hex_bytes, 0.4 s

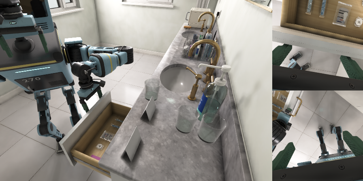R -411 221 529, 0 100 0, -92 0 -39, 110. L -216 538 572, 16 98 -6, -38 1 -93, 110. Camera 674, 1 61 79, 100 -2 0

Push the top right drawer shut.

800800800800800800000BAD7FE8E3817AE0813000
